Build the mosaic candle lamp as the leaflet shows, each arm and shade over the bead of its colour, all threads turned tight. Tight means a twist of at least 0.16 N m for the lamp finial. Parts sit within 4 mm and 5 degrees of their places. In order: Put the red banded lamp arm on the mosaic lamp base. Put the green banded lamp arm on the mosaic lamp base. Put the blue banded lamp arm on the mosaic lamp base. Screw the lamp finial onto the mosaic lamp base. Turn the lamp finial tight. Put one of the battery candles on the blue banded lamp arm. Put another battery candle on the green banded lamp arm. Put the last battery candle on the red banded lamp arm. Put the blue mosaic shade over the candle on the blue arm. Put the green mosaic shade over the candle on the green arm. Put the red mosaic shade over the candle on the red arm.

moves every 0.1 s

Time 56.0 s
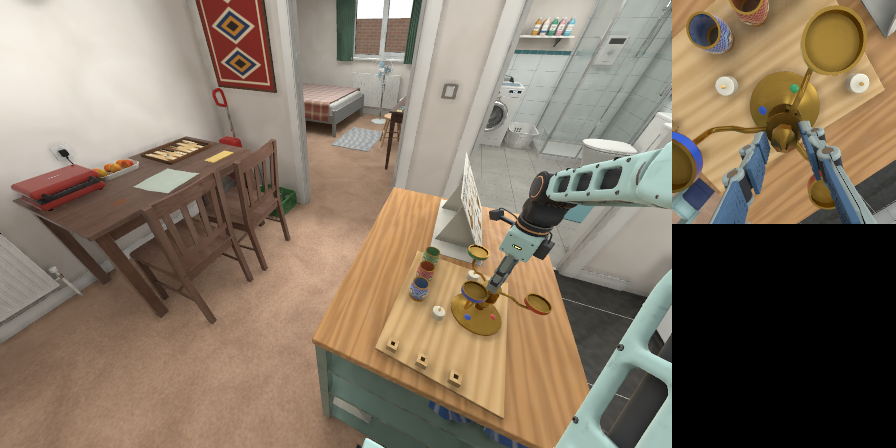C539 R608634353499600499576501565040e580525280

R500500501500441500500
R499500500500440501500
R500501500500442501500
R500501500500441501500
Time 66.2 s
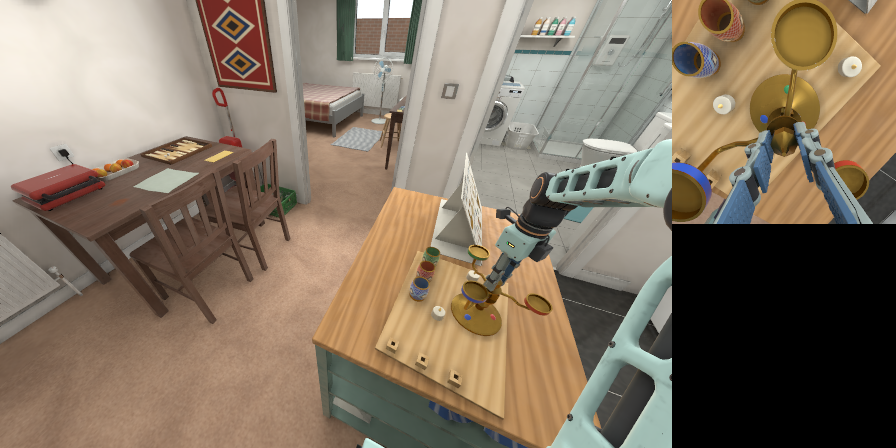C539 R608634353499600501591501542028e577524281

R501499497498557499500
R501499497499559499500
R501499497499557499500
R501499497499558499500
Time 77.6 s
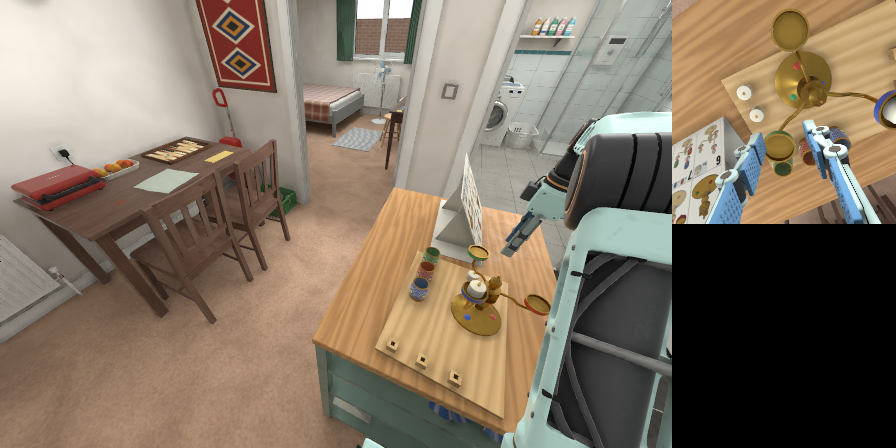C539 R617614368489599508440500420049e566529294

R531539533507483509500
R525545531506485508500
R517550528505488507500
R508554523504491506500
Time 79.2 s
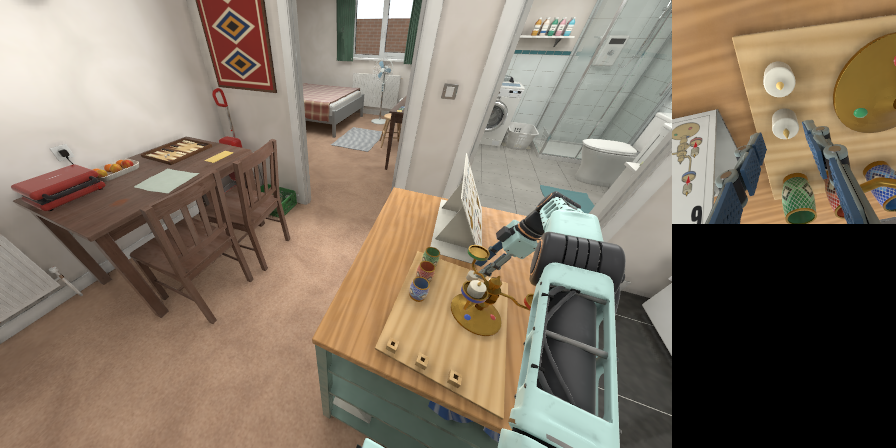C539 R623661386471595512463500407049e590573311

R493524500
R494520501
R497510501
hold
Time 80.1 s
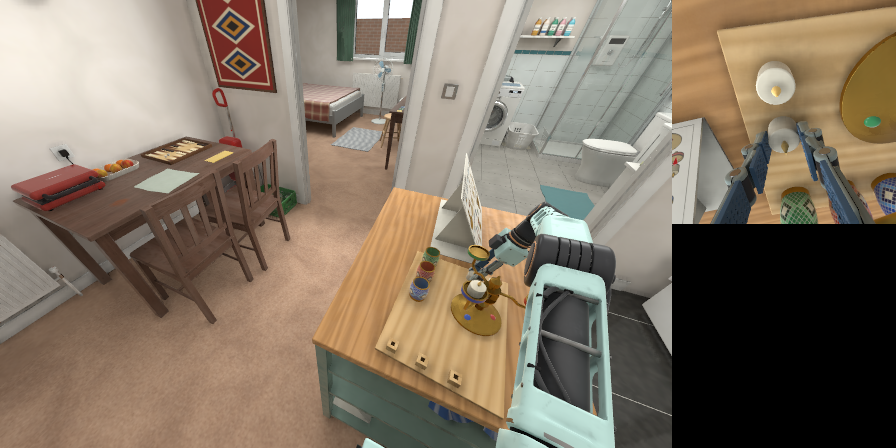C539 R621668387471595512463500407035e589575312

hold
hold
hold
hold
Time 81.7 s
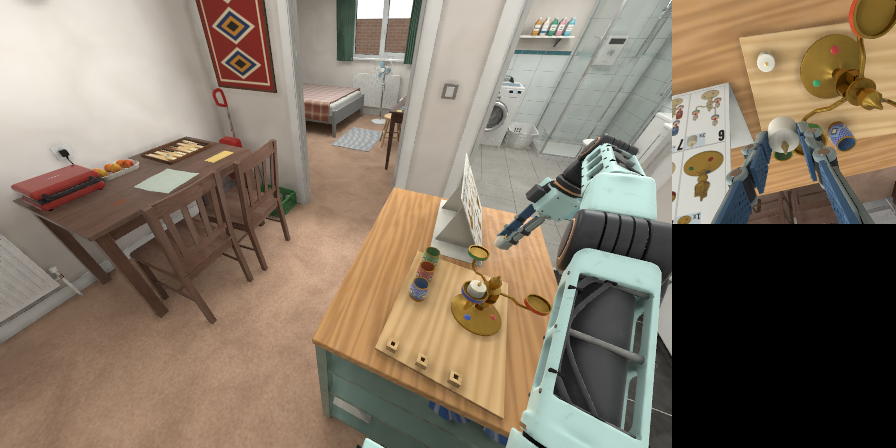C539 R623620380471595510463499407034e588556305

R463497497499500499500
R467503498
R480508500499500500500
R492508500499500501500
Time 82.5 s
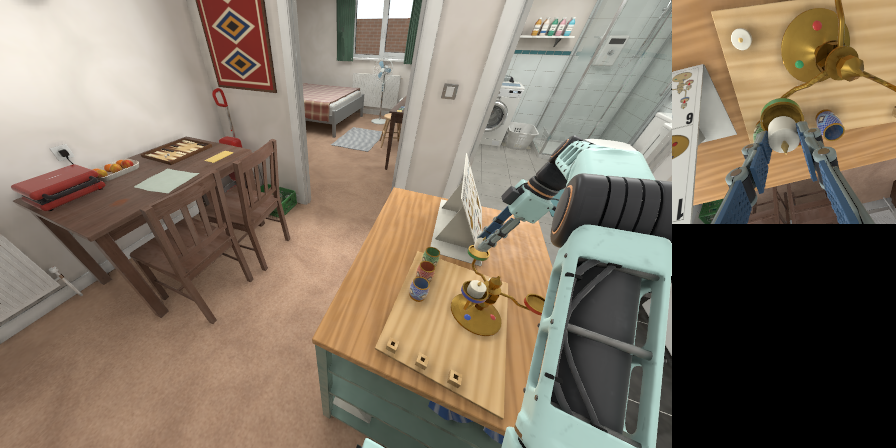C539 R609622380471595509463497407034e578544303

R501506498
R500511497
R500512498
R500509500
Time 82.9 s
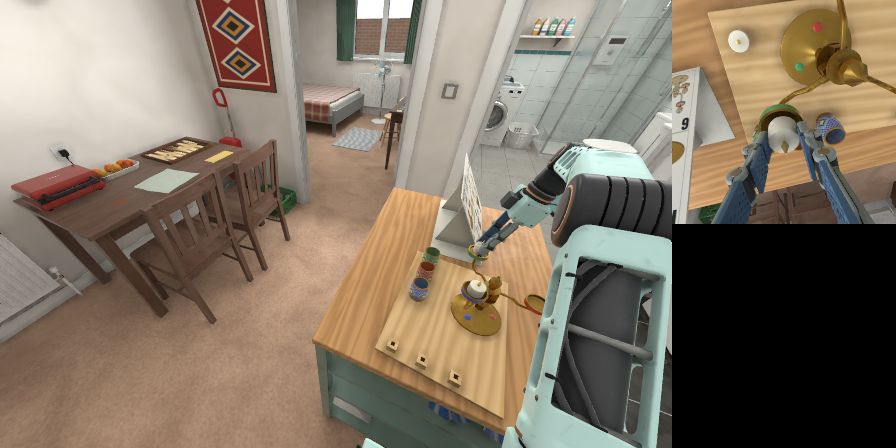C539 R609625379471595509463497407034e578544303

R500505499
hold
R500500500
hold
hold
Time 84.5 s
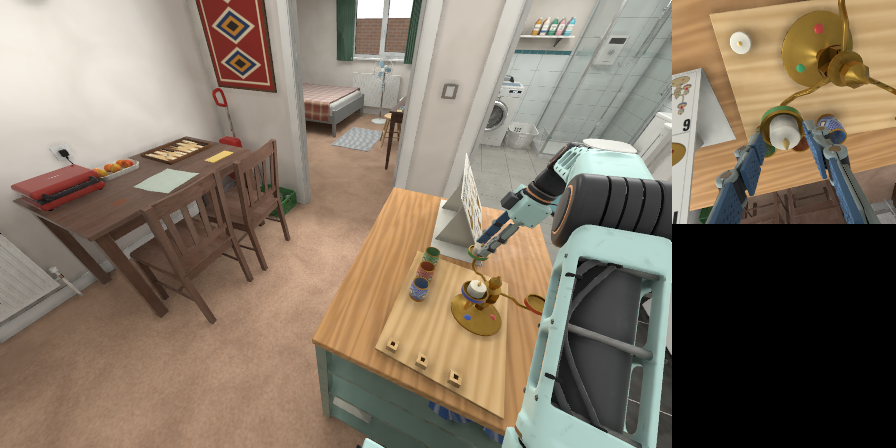C539 R610624379472596509463498407049e578544303

R527489499497499491500
R542510499495499486500
R546527501495499485500
R542538500496499486500
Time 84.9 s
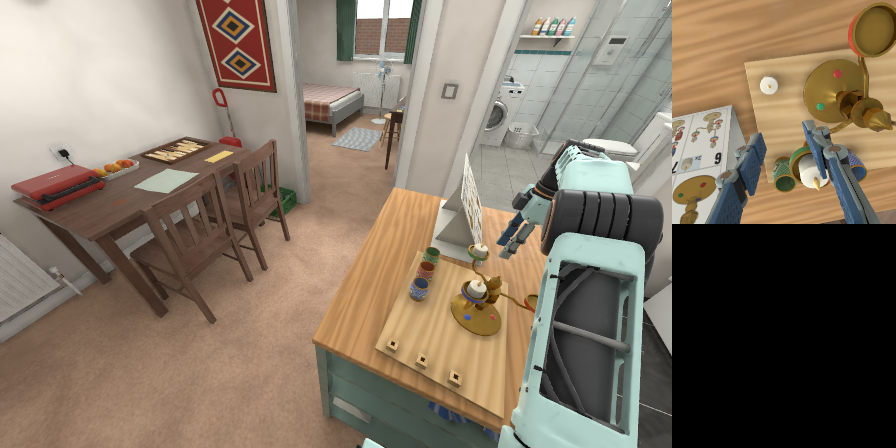C539 R627630379491600502464499407049e580551307

R531548499497500489500
R519551500499500493500
R510549500500500496500
R503541500500500498500
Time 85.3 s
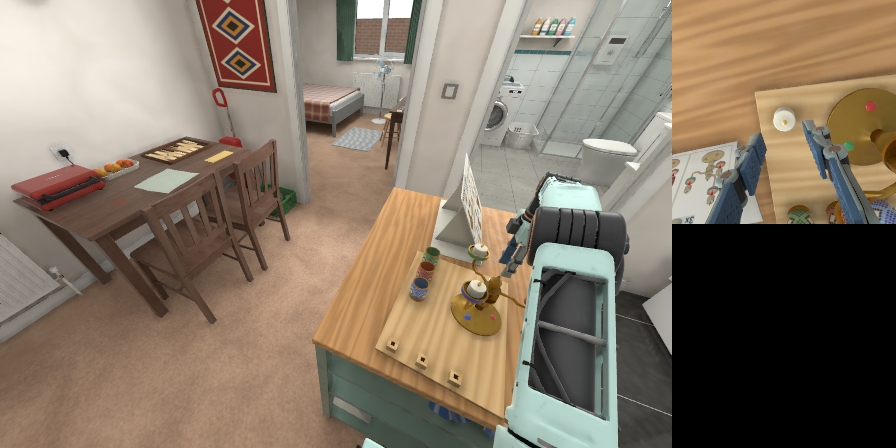C539 R635651379499600500463500407049e581560311

R500531500
R499521500
R499511500
R500504500
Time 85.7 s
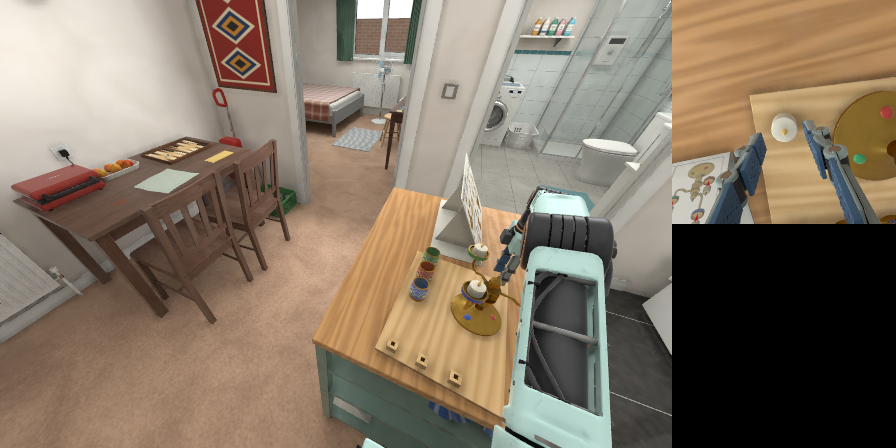C539 R634658379500600500463500407049e582564313

hold
hold
R500510500
R499521500
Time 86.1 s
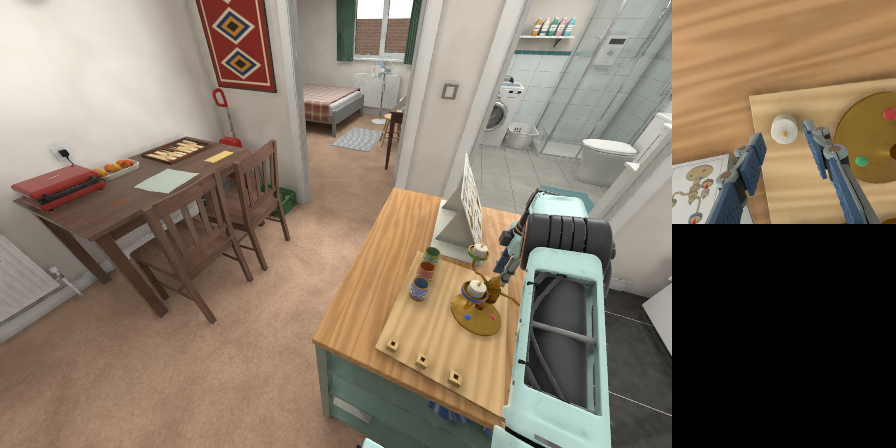C539 R634661379500600500463500407049e582565313

R499524500
R499519500500499500500
R500510500
hold
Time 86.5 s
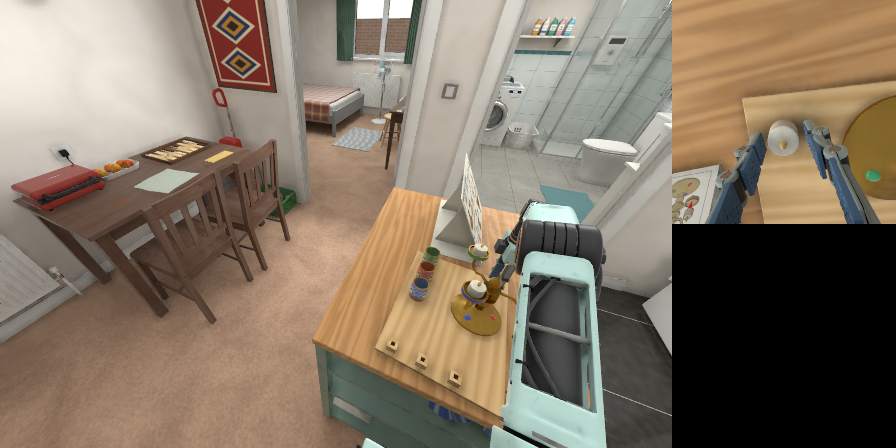C539 R634668379500600500464500407049e582569314

hold
R500500500500500500460
R500500500500500500460
R500500500500500500460
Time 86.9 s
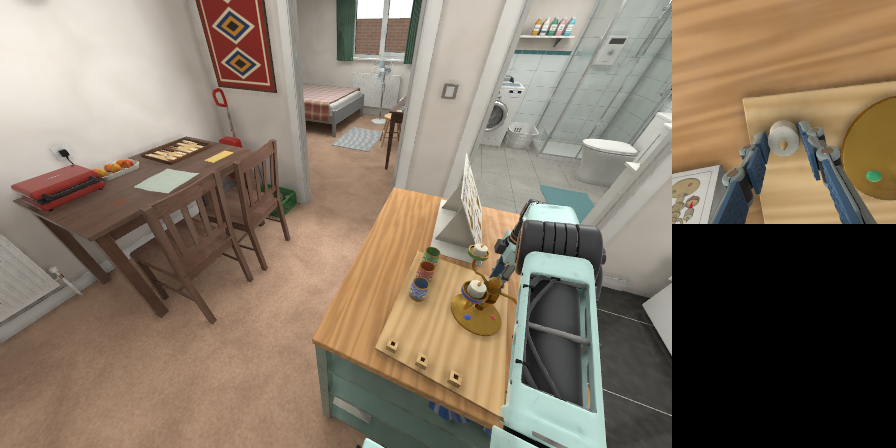C539 R634668379500600500464500407039e583569314

R500500500500500500461
hold
hold
hold
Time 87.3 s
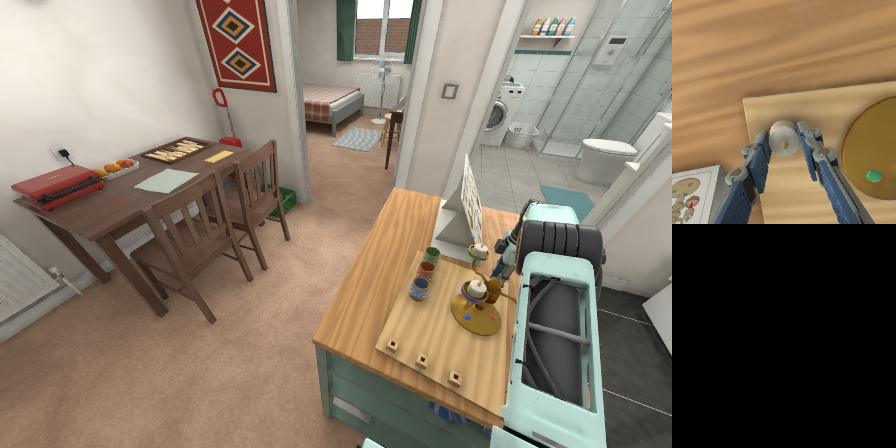C539 R634668379500600500464500407034e583569314

hold
R500487500
R500472500
R499457497
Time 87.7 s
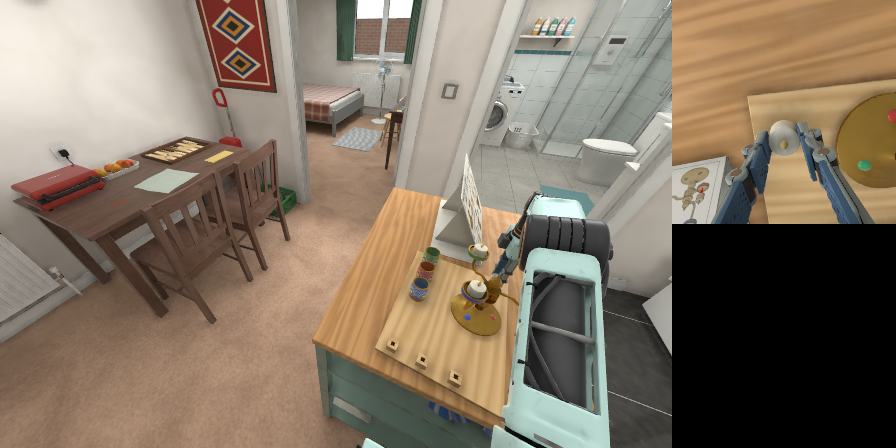C539 R634660379500600500464500407034e582565313

R499449492
R499445483
R499448473500501501500
R498456462
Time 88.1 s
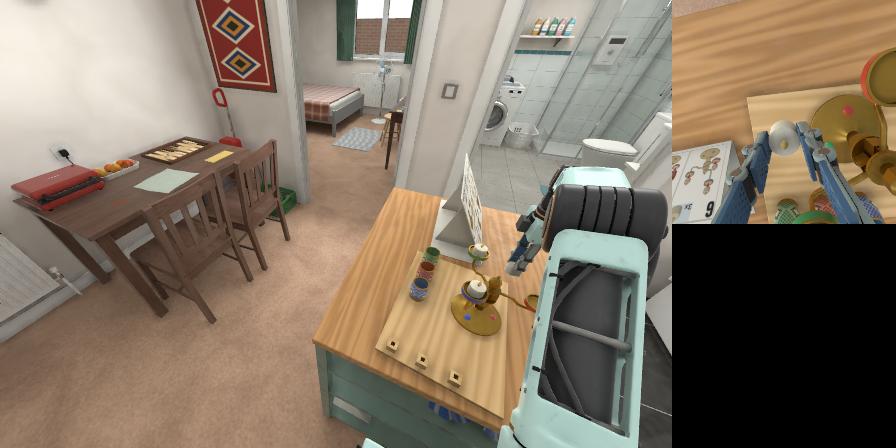C539 R634637370500600501463501407034e578549306

R497463454500500502500
R496471450
R497478448499500502500
R497489453
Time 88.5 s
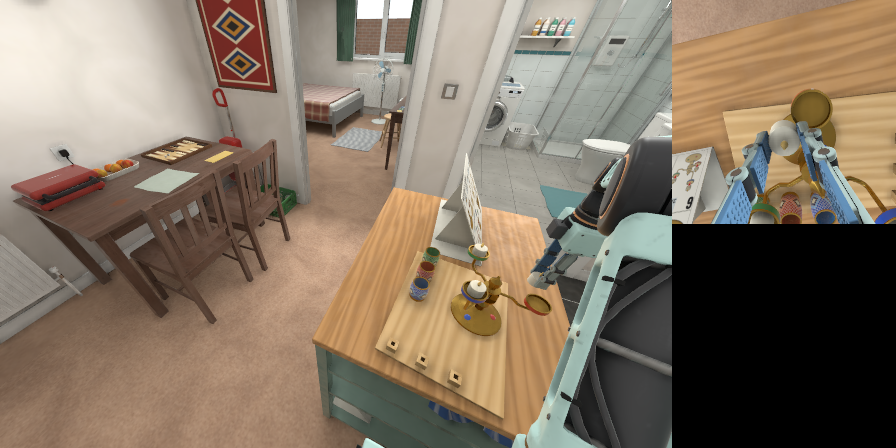C539 R632626348498600502464501407034e573529291

R498499462499500501500
R499509478
R500515491
R500512498
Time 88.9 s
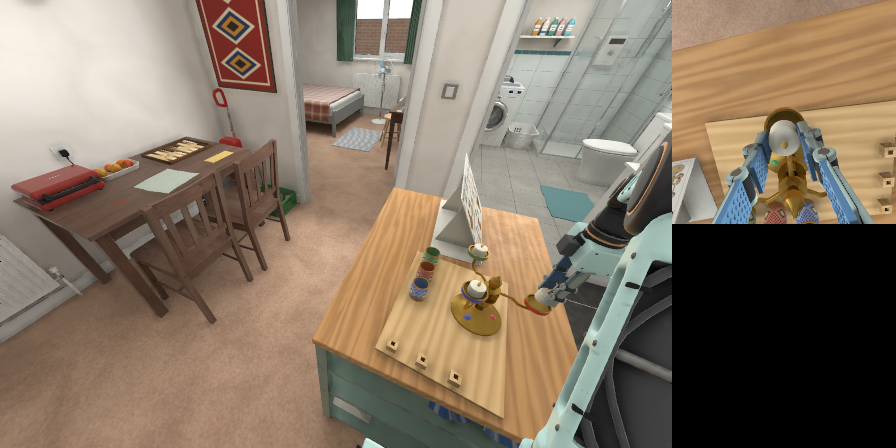C539 R632630340498600501464500407034e571525286

hold
hold
hold
hold
R499506501
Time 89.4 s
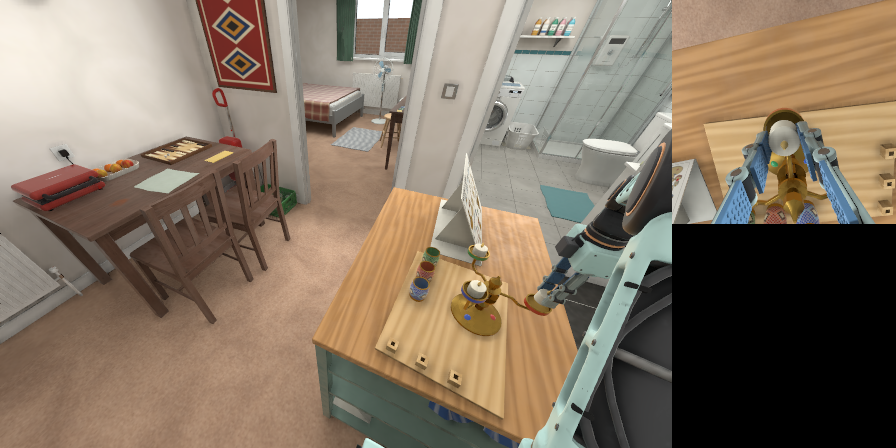C539 R632630340498600501464500407034e572525286

R498511500
R498513500500500501500
R499510500
R500506500
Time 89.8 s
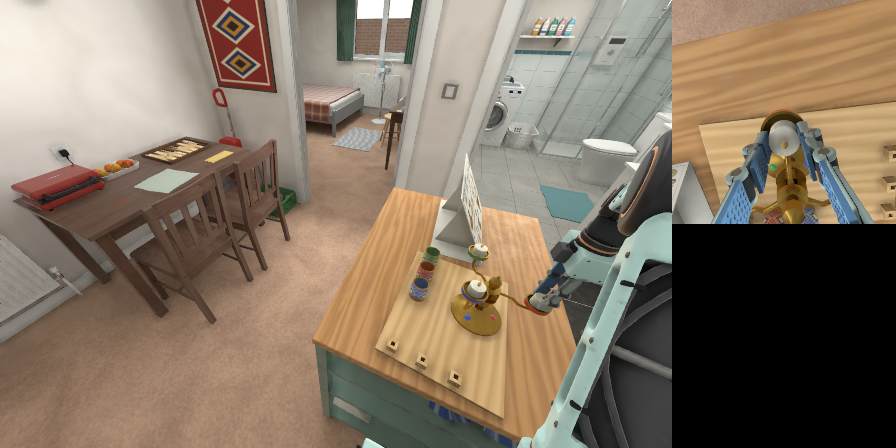C539 R631635340497600501464500407034e573526288

hold
hold
R500501500500500500518
hold
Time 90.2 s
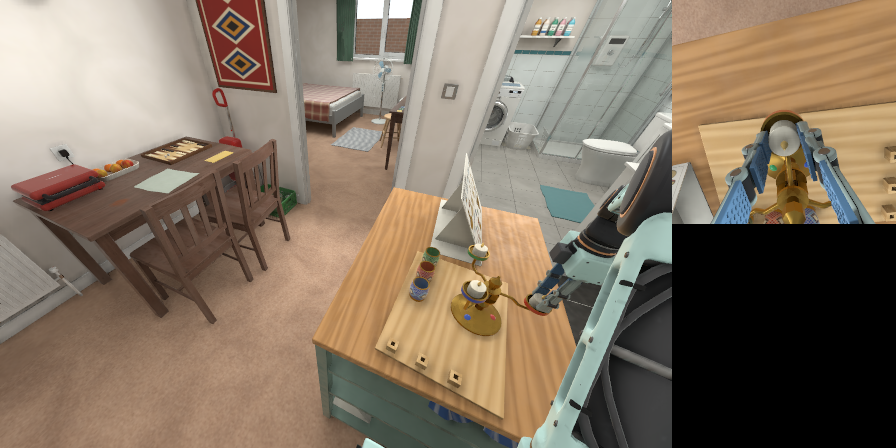C539 R631635340497600501464500407037e573527288

hold
hold
hold
hold
R499486501500500500519
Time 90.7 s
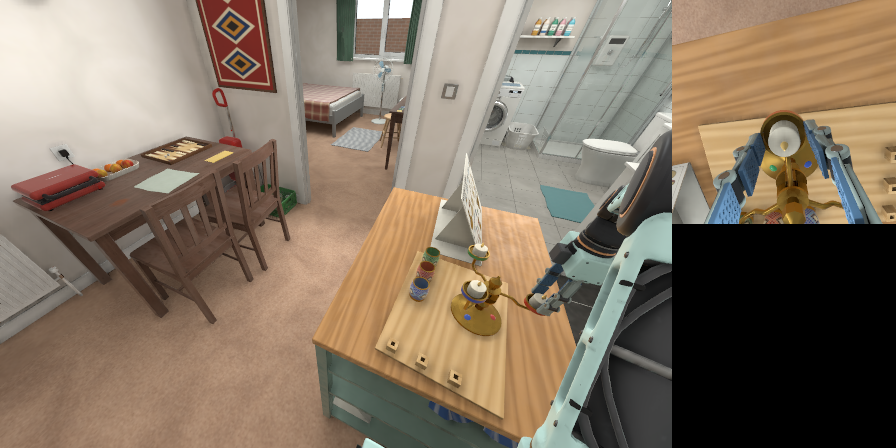C539 R631635340497600501464500407052e573527288

R496472502500499500500
R487460506500496500500
R475458512500493500500
R462467518500490499500
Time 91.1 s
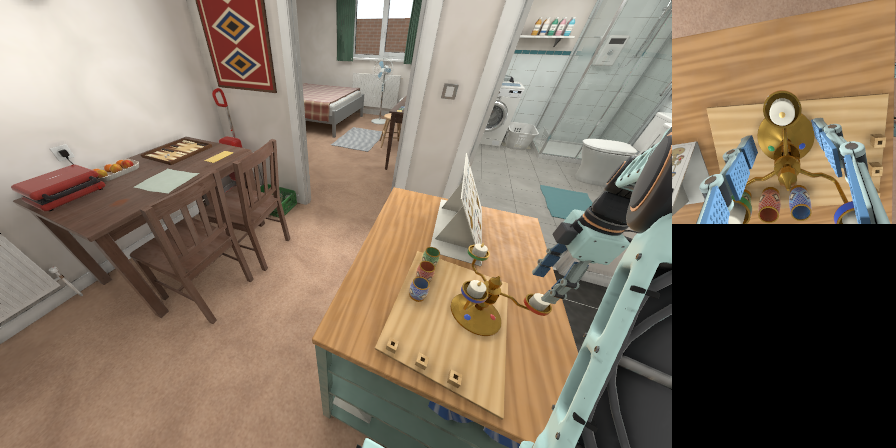C539 R625620343497600501469501405071e567521283

R453479522499488499500
R447488525499486500500
R447495526500485500500
R446498526500485500500
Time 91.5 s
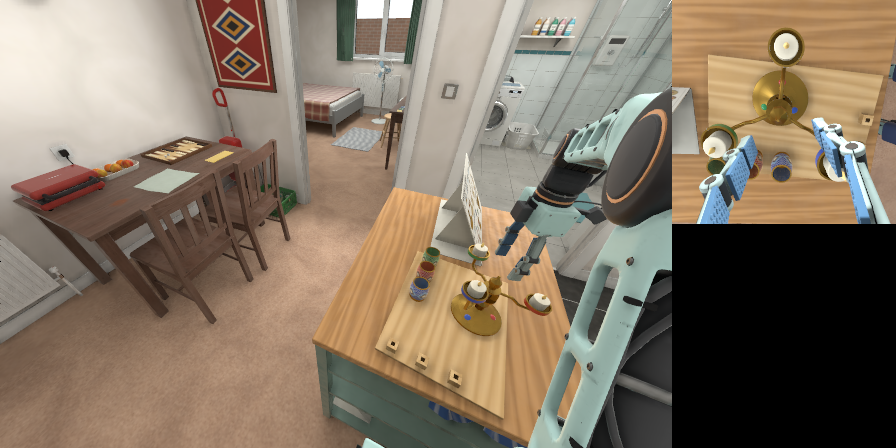C539 R603613353499600501489501401071e558518282

R446501525499486500500
R447508525500486500500
R450518524500486500500
R456530521500488500500
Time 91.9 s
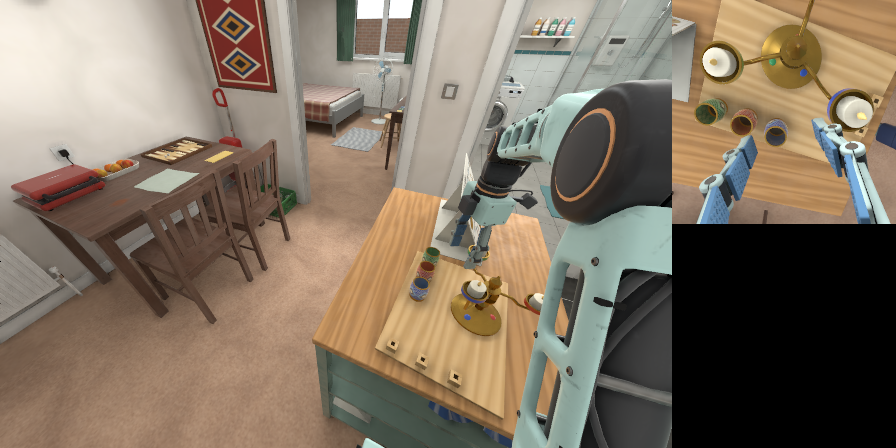C539 R580617364499600500511500401071e551519286

R463540517500491500500
R474548511501493500500
R483554507501495500500
R492551504
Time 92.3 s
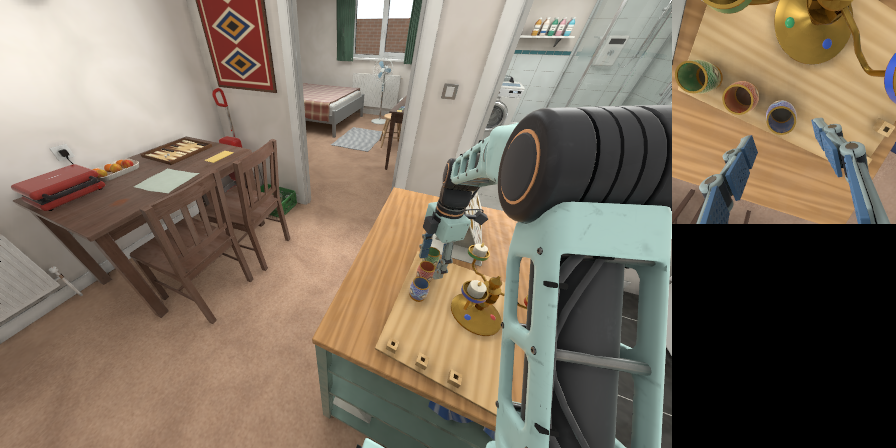C539 R567637369500600499522499403071e548525295

R497543502
R500532500
R501522499
R501511499
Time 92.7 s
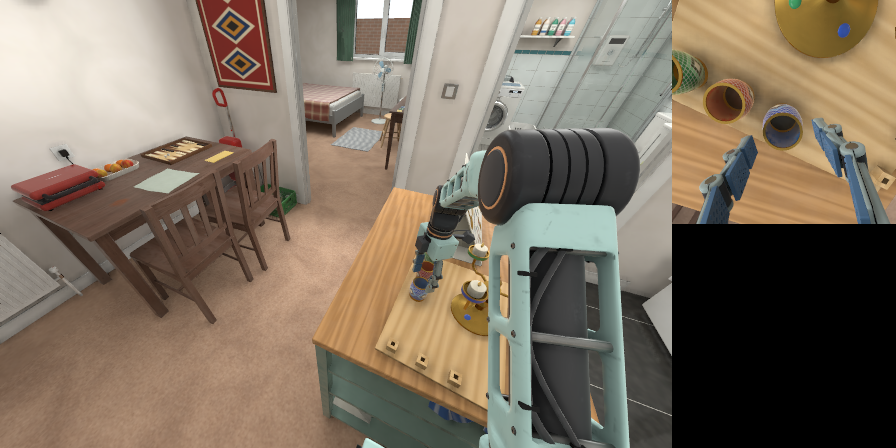C539 R567652370500600500522500403071e549531301

R500503500
hold
hold
R501509501500499500500
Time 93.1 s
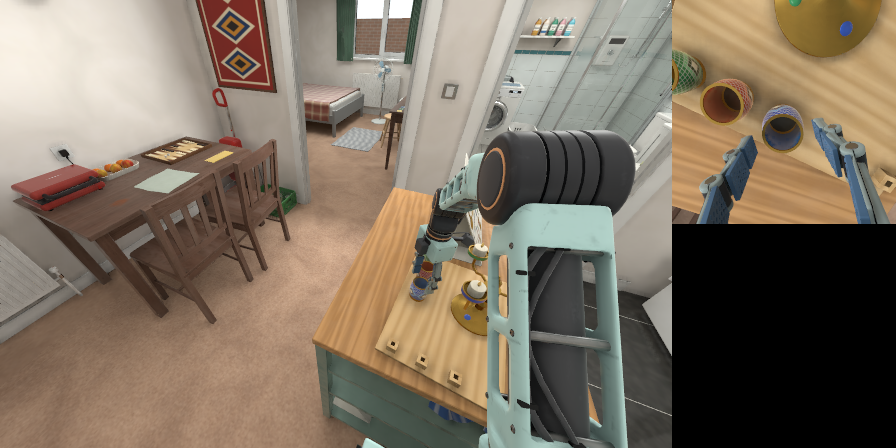C539 R567654370500600500522500403071e549531301

R501518501
R501524501
R501523500
R500520500
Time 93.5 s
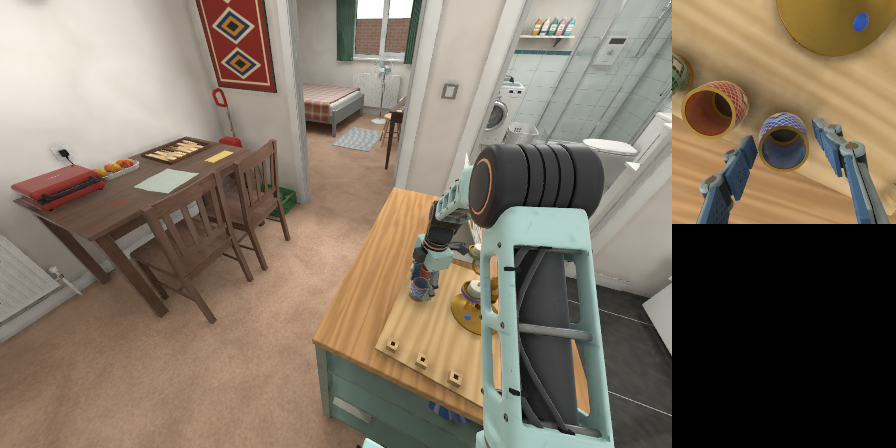C539 R567664370500600500523500403071e550536305

R500515500
R500508500
R500502500
hold
R500500500500500499480
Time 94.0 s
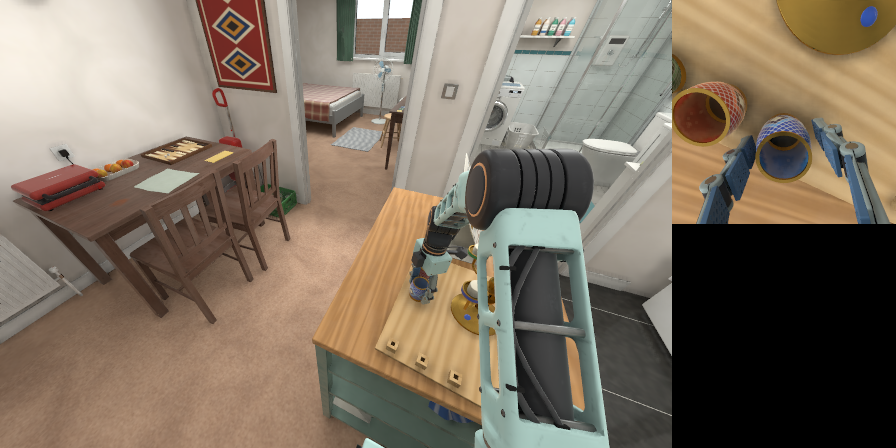C539 R567667370500600500523500403071e550538307

hold
R500500500500500500500
hold
hold
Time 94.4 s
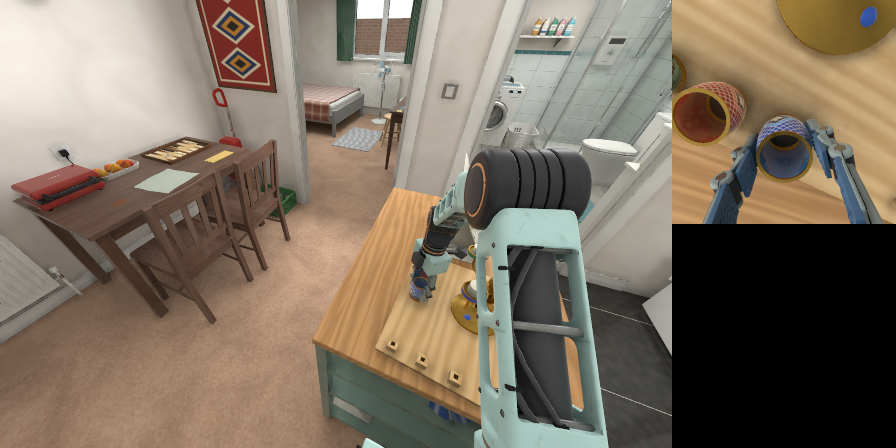C539 R567667370500600500523500403056e550538307

hold
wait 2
R500488500
R500473500
R500458500
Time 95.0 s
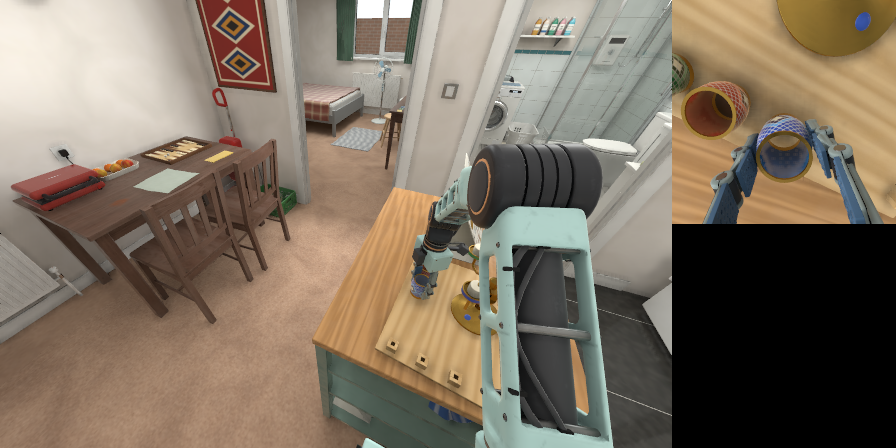C539 R567661370500600500523500403056e549535304

R500448500
R501444499
R502442496
R504444491
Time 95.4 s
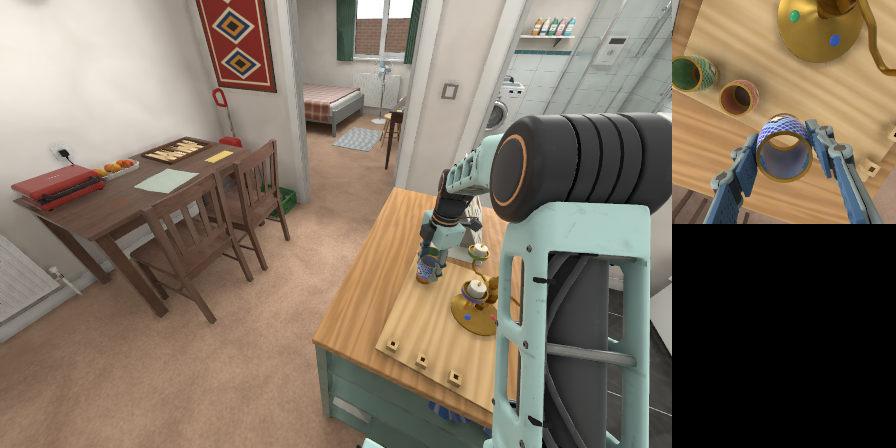C539 R568637369500600501523500403056e548525294

R507445485
R512449479
R516452473500500500500
R519456467
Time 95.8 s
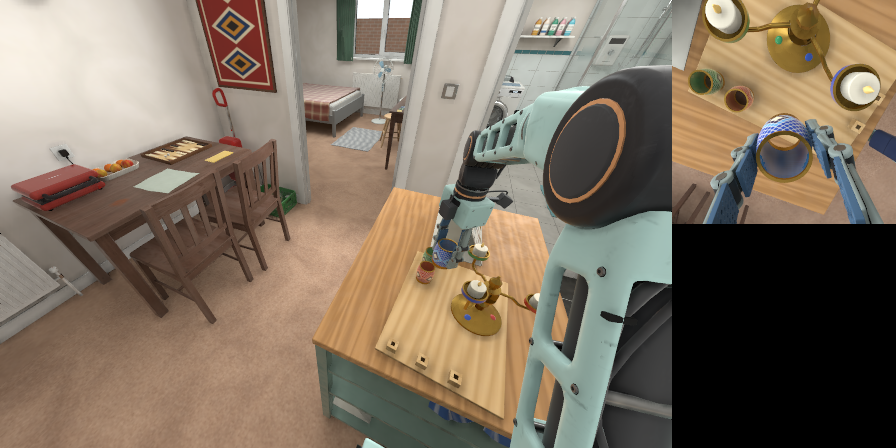C539 R571617362501600501523501403056e548515280

R520462463500500499500
R521471460
R522481460
R517504470
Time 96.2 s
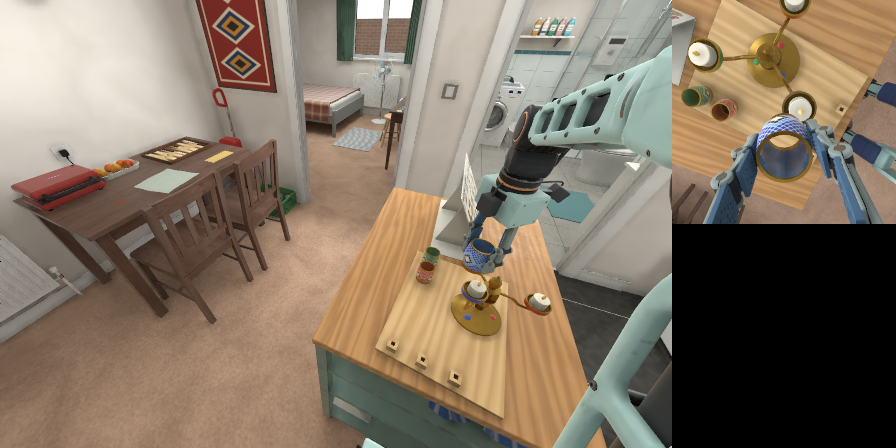C539 R582601344502600502523502403056e548509263

R509525484499500499500
R503529494
R501521498
R500510499
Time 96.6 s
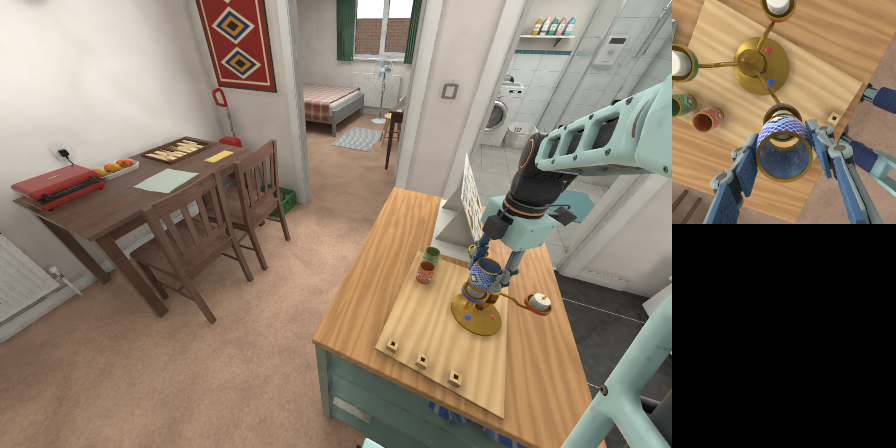C539 R584611339503600501523500403056e549509263

hold
hold
hold
hold
R501501501
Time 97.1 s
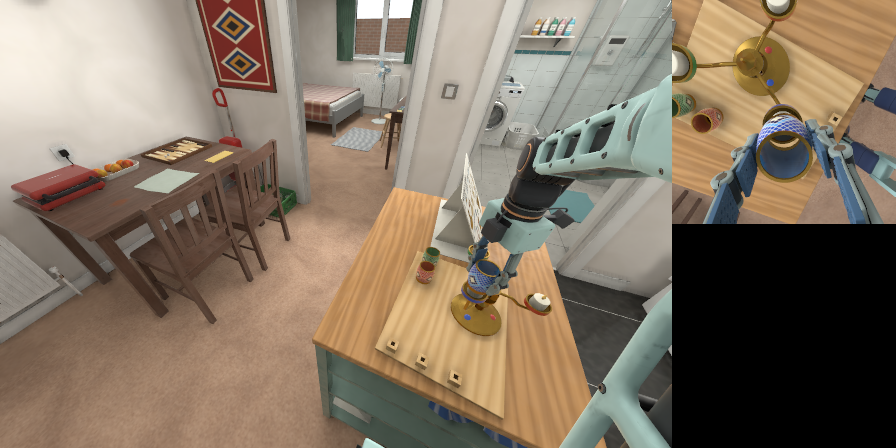C539 R584612339503600501523501403056e549509264

R502502502
R501504502
R501504501500501499500
R500505500
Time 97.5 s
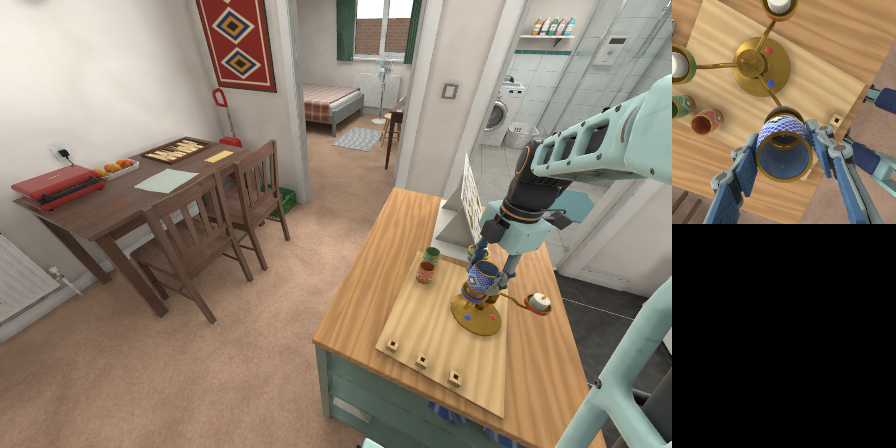C539 R585613340503600501523500403056e549509265

R500505500500500500500
R500505500
R500504500
R500505500
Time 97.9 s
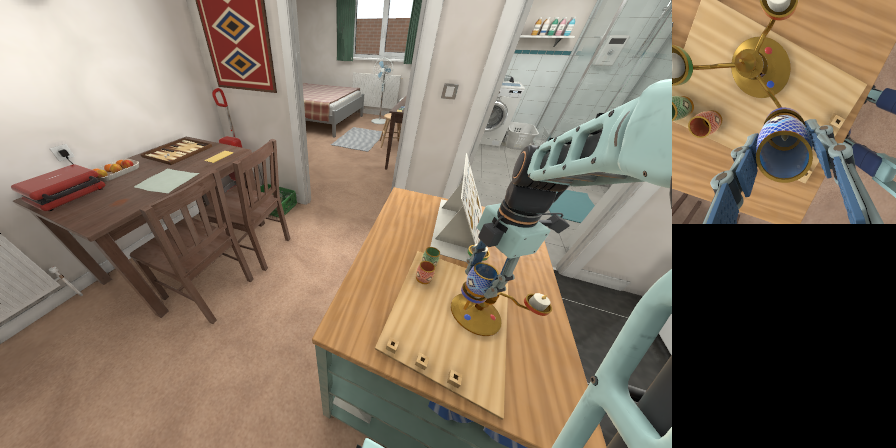C539 R585616340503600501523500403056e549510266

R500505500
R501505500
R500505500
R500505500
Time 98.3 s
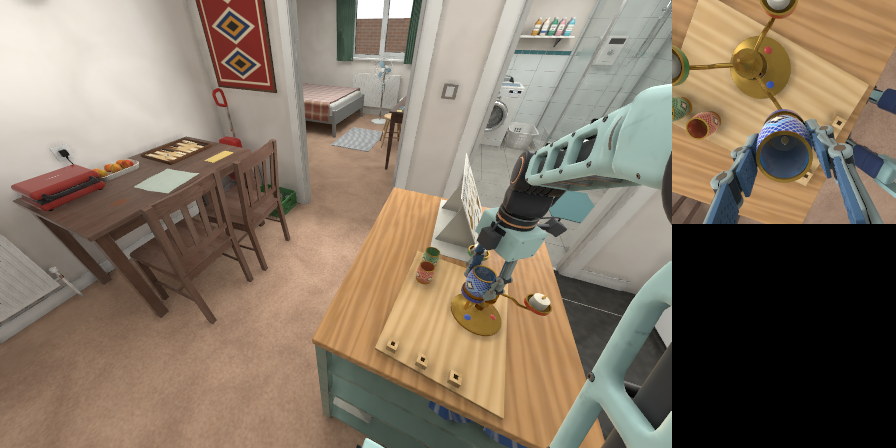C539 R585618340503600501523500403056e549510267

R501504500
R501503501
hold
R500500500
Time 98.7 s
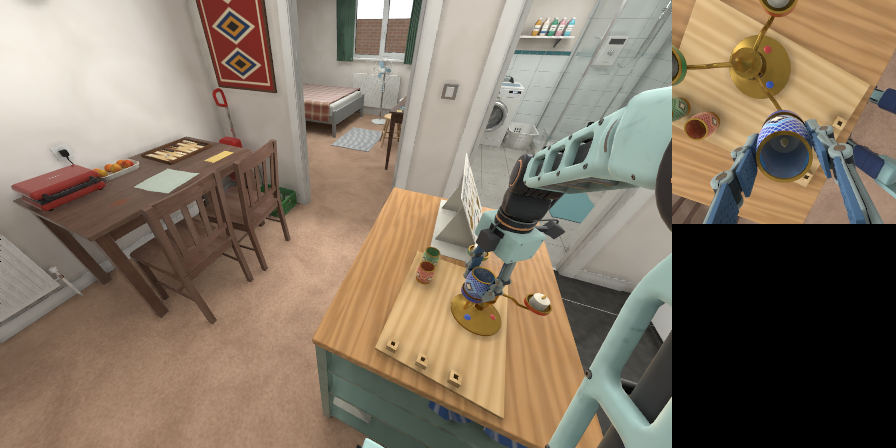C539 R585619340503600501523500403056e550510268

hold
hold
hold
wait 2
R501500501500500500517
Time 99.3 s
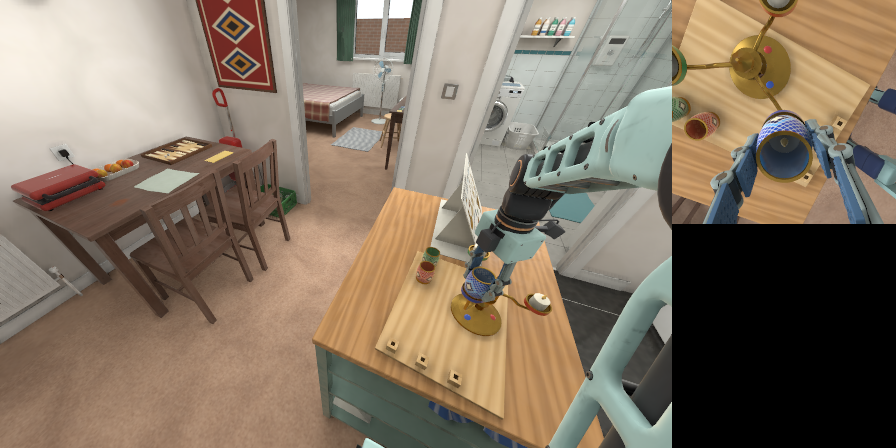C539 R585619340503600501523500403056e549510267

hold
R500500500
hold
hold
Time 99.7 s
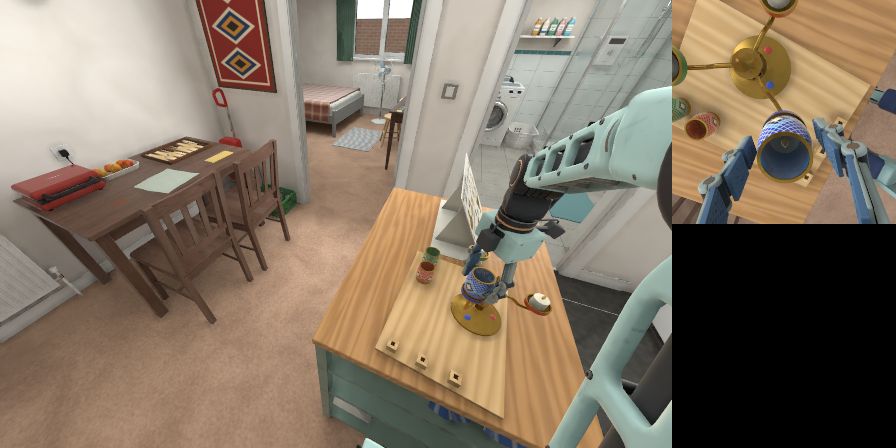C539 R585619340503600501523500403073e549510267

hold
R500486500
R500470502
R500457508
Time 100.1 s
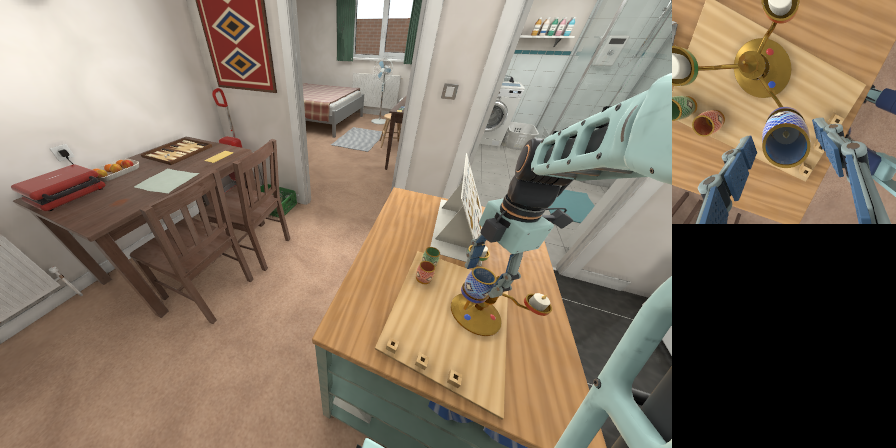C539 R585610340503600501523501403073e549509265

R501455518
R501481535
R501513549499499501500
R501533556
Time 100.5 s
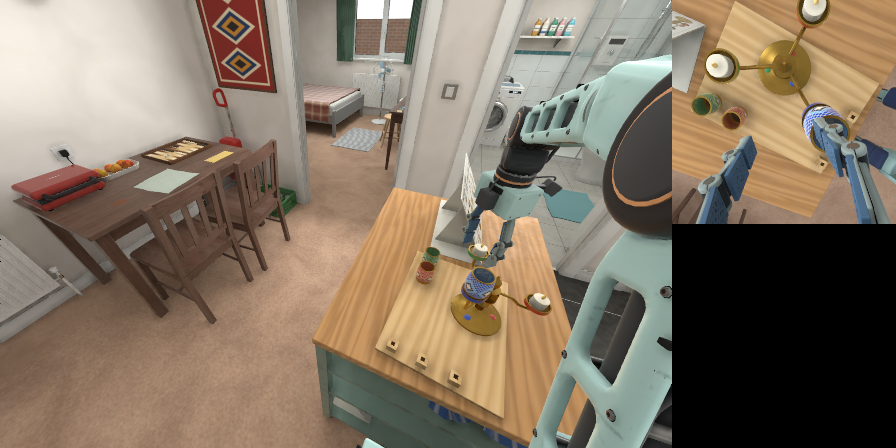C539 R585606357502600500524500403073e550513274

R502537553
R502538551501499500500
R501538553
R501538553501499501500
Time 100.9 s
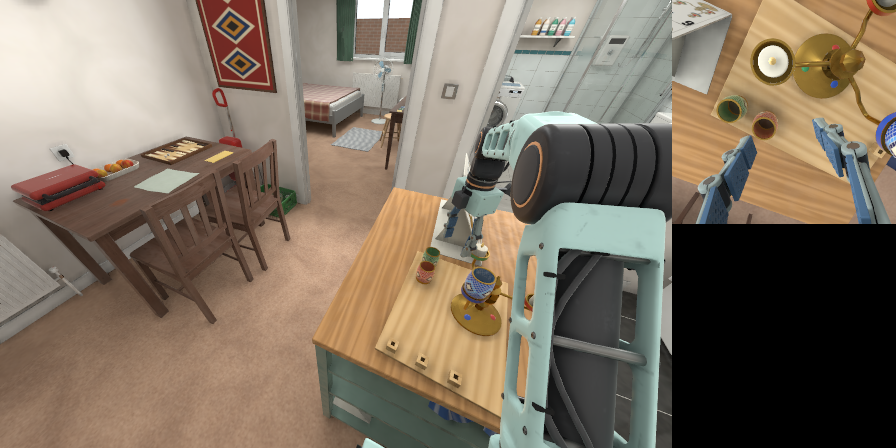C539 R586622380501600499524499403073e555528297

R501539552
R502541551501499500500
R501542549501499500500
R501543537
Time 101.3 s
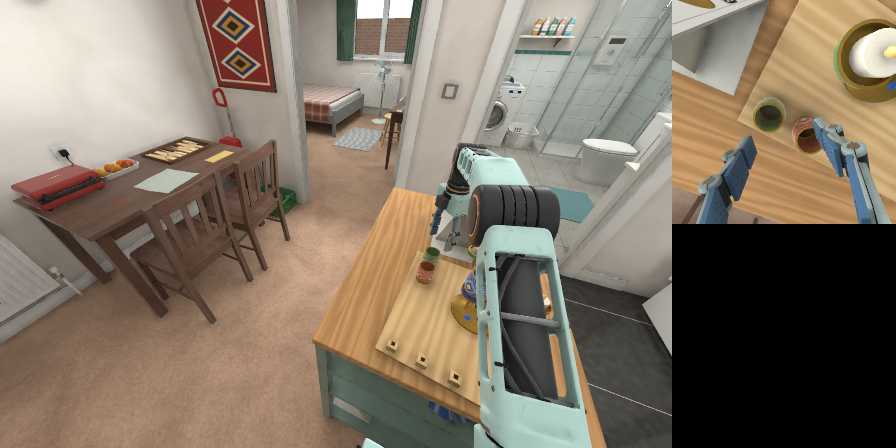C539 R586639400500600499526499403073e560554316

R501542522
R500535511
R500525505
R500513502
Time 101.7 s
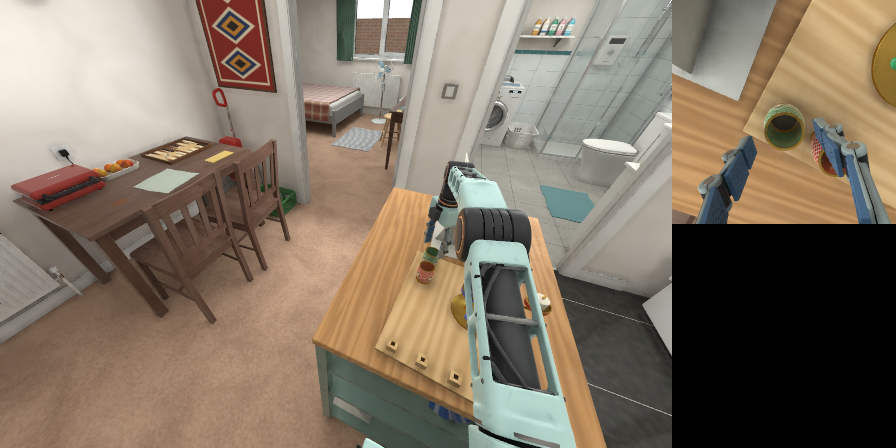C539 R587653405500600500525500403073e561568322

hold
hold
hold
R502510500500499500500
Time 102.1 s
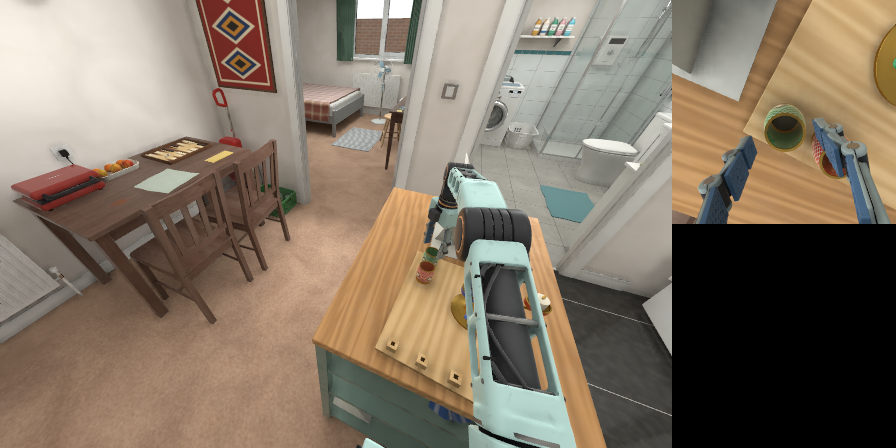C539 R587653405500600500526500403073e561568322

R503519499
R502525499
R500524500
R500521500
